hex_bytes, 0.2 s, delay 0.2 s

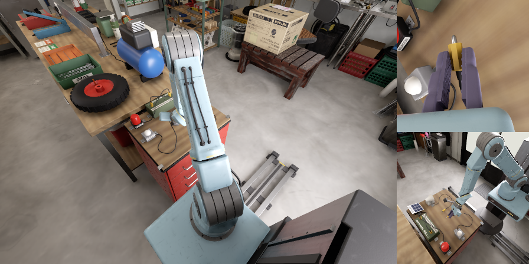R -152 675 627, -45 70 55, 89 37 27, 13. Camera 1495, 0 79 62, 100 0 0

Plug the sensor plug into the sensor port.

87E78B7BE804800B8AFFF
